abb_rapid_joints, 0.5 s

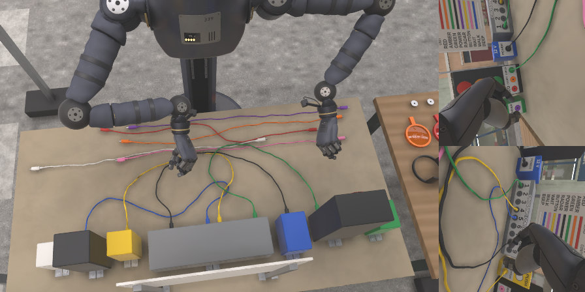R joints 67 32 -109 125 1 -94 42, 460 -121 109, 49 -58 -65, 72 69 -7, 11, tips 15 28 124, 15 65 125, 7 43 74, -10 40 66, -22 39 59. L joints 57 89 -103 122 -24 -41 49, 452 440 107, 51 59 -63, -76 65 0, 11, tips 15 -29 124, 15 -65 125, 7 -44 74, -10 -40 66, -22 -39 59. Torso joints 771. Base. Camera 867 -47 1274, -38 6 -92, 11 99 2
T_ROB_R: MoveAbsJ [66.9,32.5,-108.9,125.3,1.4,-93.8,41.9], vmax, fine, tool0;
T_ROB_R: g_MoveTo 11.0;
T_ROB_R: Set_thumb [15.0,28.3,124.5];
T_ROB_R: Set_index [15.3,65.3,125.2];
T_ROB_R: Set_middle [6.6,43.3,74.2];
T_ROB_R: Set_ring [-10.2,39.9,65.7];
T_ROB_R: Set_little [-21.6,39.3,59.5];
T_ROB_L: MoveAbsJ [57.3,88.6,-102.6,122.1,-23.8,-40.7,48.6], vmax, fine, tool0;
T_ROB_L: g_MoveTo 10.7;
T_ROB_L: Set_thumb [14.8,-28.6,124.1];
T_ROB_L: Set_index [15.0,-65.1,125.1];
T_ROB_L: Set_middle [6.6,-43.6,74.2];
T_ROB_L: Set_ring [-9.8,-40.0,66.1];
T_ROB_L: Set_little [-21.7,-39.2,59.0];
Set_torso [770.9];
Set_base [0.0,0.0,0.0];

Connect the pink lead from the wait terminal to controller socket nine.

T_ROB_R: MoveAbsJ [62.4,45.8,-111.3,132.8,-2.3,-102.9,52.4], vmax, fine, tool0;
T_ROB_R: Set_thumb [14.7,28.0,124.6];
T_ROB_R: Set_index [14.4,65.2,125.4];
T_ROB_R: Set_middle [6.6,43.2,74.2];
T_ROB_R: Set_little [-21.0,39.5,58.8];
T_ROB_L: MoveAbsJ [53.3,89.6,-106.2,125.0,-23.9,-58.9,61.1], vmax, fine, tool0;
T_ROB_L: g_MoveTo 11.1;
T_ROB_L: Set_thumb [14.3,-28.2,123.9];
T_ROB_L: Set_index [14.8,-64.8,125.0];
T_ROB_L: Set_middle [6.5,-43.7,74.4];
T_ROB_L: Set_ring [-9.8,-39.8,65.9];
T_ROB_L: Set_little [-21.2,-39.5,58.3];
